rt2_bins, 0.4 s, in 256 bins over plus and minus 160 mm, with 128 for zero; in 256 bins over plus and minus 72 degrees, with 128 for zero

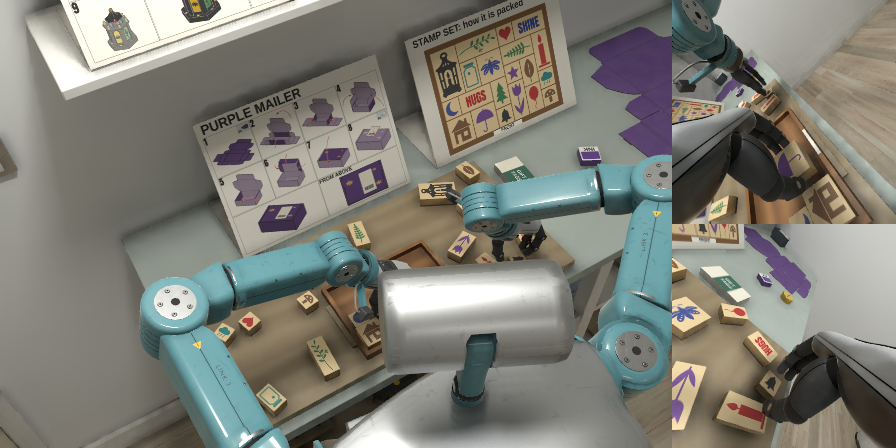R 456 -337 80, 0 0 -100, 4 -100 0, 40, tips 15 19 124, 21 74 126, 4 74 125. L 433 -70 88, 0 1 -100, -13 99 1, 43, tips 15 -17 124, 21 -75 125, 4 -75 125. Base. Camera -226 267 1182, 61 -22 -76, -39 -92 -5

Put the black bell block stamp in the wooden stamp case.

0 128 117 124 129 128 121 148 128 128 128 128 128 128 128 128 128 126 118 125 128 128 127 180 128 128 128 128 128 128 128 128 128 128 128 128
